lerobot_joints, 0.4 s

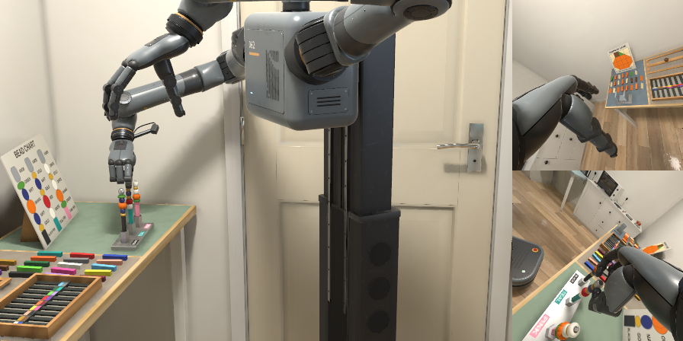R joints -26 72 7 103 113 -64 -79, 366 -441 151, 1 7 -100, 38 92 7, 11, tips 17 27 108, 26 65 109, 6 44 75, -13 41 66. L joints 76 118 -63 128 -87 56 -143, 463 273 471, 6 -1 -100, -100 0 -6, 96, tips 17 13 122, 29 -106 123, 6 -107 125, -18 -107 121. Torso joints 803. Base. Camera 722 1416 639, -36 -90 -23, -93 38 -2
{"right_j1.pos": -25.9, "right_j2.pos": 72.5, "right_j3.pos": 7.3, "right_j4.pos": 103.1, "right_j5.pos": 113.1, "right_j6.pos": -63.8, "right_j7.pos": -79.5, "right_grip.pos": 11, "right_thumb_x.pos": 17.1, "right_thumb_y.pos": 27.2, "right_thumb_z.pos": 107.7, "right_index_x.pos": 25.6, "right_index_y.pos": 64.6, "right_index_z.pos": 108.9, "right_middle_x.pos": 5.6, "right_middle_y.pos": 43.7, "right_middle_z.pos": 74.6, "right_ring_x.pos": -13.1, "right_ring_y.pos": 40.5, "right_ring_z.pos": 66.4, "left_j1.pos": 76.4, "left_j2.pos": 117.6, "left_j3.pos": -63.2, "left_j4.pos": 127.8, "left_j5.pos": -87.0, "left_j6.pos": 55.9, "left_j7.pos": -143.1, "left_grip.pos": 100, "left_thumb_x.pos": 16.9, "left_thumb_y.pos": 12.6, "left_thumb_z.pos": 122.0, "left_index_x.pos": 29.1, "left_index_y.pos": -106.0, "left_index_z.pos": 123.5, "left_middle_x.pos": 5.6, "left_middle_y.pos": -106.9, "left_middle_z.pos": 124.6, "left_ring_x.pos": -18.0, "left_ring_y.pos": -107.0, "left_ring_z.pos": 121.0, "t1.pos": 803.2, "forward.pos": 0.0, "left.pos": 0.0, "turn_left.pos": 0.0}

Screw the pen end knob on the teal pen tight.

{"right_j1.pos": 2.3, "right_j2.pos": 70.3, "right_j3.pos": -13.7, "right_j4.pos": 92.6, "right_j5.pos": 105.9, "right_j6.pos": -98.7, "right_j7.pos": -114.5, "right_grip.pos": 11, "right_thumb_x.pos": 17.1, "right_thumb_y.pos": 27.3, "right_thumb_z.pos": 107.7, "right_index_x.pos": 26.1, "right_index_y.pos": 64.6, "right_index_z.pos": 108.9, "right_middle_x.pos": 5.6, "right_middle_y.pos": 43.6, "right_middle_z.pos": 74.7, "right_ring_x.pos": -13.2, "right_ring_y.pos": 40.5, "right_ring_z.pos": 66.5, "left_j1.pos": 76.3, "left_j2.pos": 117.9, "left_j3.pos": -63.3, "left_j4.pos": 127.6, "left_j5.pos": -86.8, "left_j6.pos": 55.7, "left_j7.pos": -143.5, "left_grip.pos": 100, "left_thumb_x.pos": 16.8, "left_thumb_y.pos": 12.6, "left_thumb_z.pos": 122.0, "left_index_x.pos": 29.1, "left_index_y.pos": -106.0, "left_index_z.pos": 123.5, "left_middle_x.pos": 5.6, "left_middle_y.pos": -106.9, "left_middle_z.pos": 124.6, "left_ring_x.pos": -18.0, "left_ring_y.pos": -107.0, "left_ring_z.pos": 121.0, "t1.pos": 803.2, "forward.pos": 0.0, "left.pos": -0.1, "turn_left.pos": 0.0}
